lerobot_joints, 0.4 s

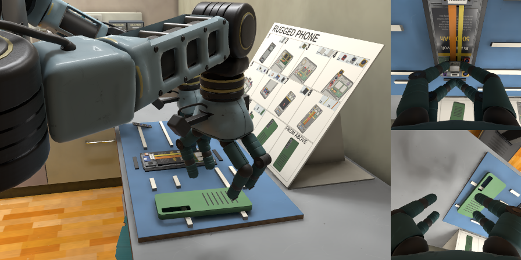R joints 51 69 -52 118 -102 94 104, 423 -290 115, 4 3 -100, -50 87 1, 63, tips 19 -40 123, 19 39 123, -19 40 123, -19 -39 122. L joints 57 15 -69 93 -130 98 159, 466 6 50, 14 0 -99, -1 100 0, 18, tips 18 15 130, 19 -19 131, -19 -5 130, -19 6 130. Torso joints 758. Base. Camera 264 -749 384, 23 90 -36, 97 -24 2
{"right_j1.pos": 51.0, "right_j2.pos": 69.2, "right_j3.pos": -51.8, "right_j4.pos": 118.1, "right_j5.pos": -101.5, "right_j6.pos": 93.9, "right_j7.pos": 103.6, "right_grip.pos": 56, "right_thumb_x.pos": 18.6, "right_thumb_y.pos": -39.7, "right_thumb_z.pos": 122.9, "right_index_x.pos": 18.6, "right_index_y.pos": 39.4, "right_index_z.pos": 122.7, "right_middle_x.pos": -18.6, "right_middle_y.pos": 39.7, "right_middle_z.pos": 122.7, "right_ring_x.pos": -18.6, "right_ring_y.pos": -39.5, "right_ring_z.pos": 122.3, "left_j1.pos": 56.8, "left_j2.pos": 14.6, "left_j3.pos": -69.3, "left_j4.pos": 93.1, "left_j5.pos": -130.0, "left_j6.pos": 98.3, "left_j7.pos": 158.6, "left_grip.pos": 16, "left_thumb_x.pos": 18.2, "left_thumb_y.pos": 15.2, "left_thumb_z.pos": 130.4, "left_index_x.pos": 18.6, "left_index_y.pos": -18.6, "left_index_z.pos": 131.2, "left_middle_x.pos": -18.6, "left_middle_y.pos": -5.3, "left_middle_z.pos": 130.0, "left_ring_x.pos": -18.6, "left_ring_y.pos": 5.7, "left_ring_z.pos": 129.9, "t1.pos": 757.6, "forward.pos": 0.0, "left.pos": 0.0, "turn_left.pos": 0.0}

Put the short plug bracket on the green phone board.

{"right_j1.pos": 51.0, "right_j2.pos": 69.2, "right_j3.pos": -51.8, "right_j4.pos": 118.1, "right_j5.pos": -101.5, "right_j6.pos": 93.9, "right_j7.pos": 103.6, "right_grip.pos": 56, "right_thumb_x.pos": 18.6, "right_thumb_y.pos": -40.0, "right_thumb_z.pos": 122.9, "right_index_x.pos": 18.6, "right_index_y.pos": 39.5, "right_index_z.pos": 122.9, "right_middle_x.pos": -18.6, "right_middle_y.pos": 39.6, "right_middle_z.pos": 122.8, "right_ring_x.pos": -18.6, "right_ring_y.pos": -39.0, "right_ring_z.pos": 122.5, "left_j1.pos": 55.8, "left_j2.pos": 14.8, "left_j3.pos": -69.7, "left_j4.pos": 92.7, "left_j5.pos": -130.8, "left_j6.pos": 97.4, "left_j7.pos": 159.7, "left_grip.pos": 2, "left_thumb_x.pos": 18.2, "left_thumb_y.pos": 3.8, "left_thumb_z.pos": 125.7, "left_index_x.pos": 18.6, "left_index_y.pos": 0.0, "left_index_z.pos": 123.9, "left_middle_x.pos": -18.6, "left_middle_y.pos": 9.3, "left_middle_z.pos": 122.1, "left_ring_x.pos": -18.6, "left_ring_y.pos": -8.7, "left_ring_z.pos": 122.3, "t1.pos": 757.6, "forward.pos": -0.1, "left.pos": 0.1, "turn_left.pos": 0.0}
